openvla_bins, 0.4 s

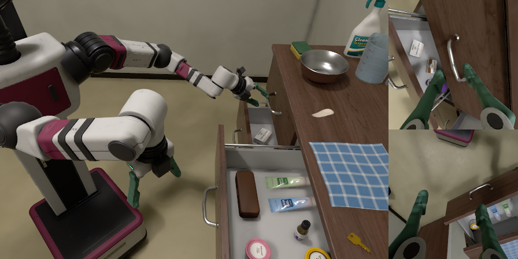R -85 121 631, -1 70 71, 73 -48 48, 100. L 270 -125 1180, 78 33 53, 62 -53 -58, 40. Camera 855, 1 -70 -71

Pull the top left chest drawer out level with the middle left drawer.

128 128 128 128 128 128 255 149 137 143 128 128 128 102
